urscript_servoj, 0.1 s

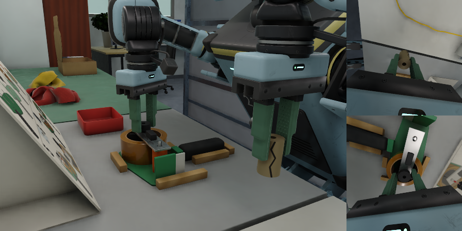R joints 147 12 -99 96 -70 84 140, 472 8 78, 0 1 -100, 85 52 0, 39. L joints 154 70 -93 126 -69 102 -27, 397 314 132, 1 0 -100, 100 7 1, 29. Torso joints 260. Base. Camera 656 579 279, -39 -87 -29, -91 40 1
servoj([2.5603, 0.2111, -1.7227, 1.6807, -1.2197, 1.4582, 2.4418]) # right
rq_move(165) # right
servoj([2.6794, 1.2164, -1.6188, 2.2013, -1.1986, 1.7872, -0.4787]) # left
rq_move(188) # left
set_torso([0.260])
set_base([0.000, 0.000, 0.0000])

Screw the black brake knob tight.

servoj([2.5454, 0.2160, -1.6852, 1.6760, -1.2316, 1.4919, 2.1995]) # right
rq_move(255) # left
set_base([0.000, 0.000, -0.0001])
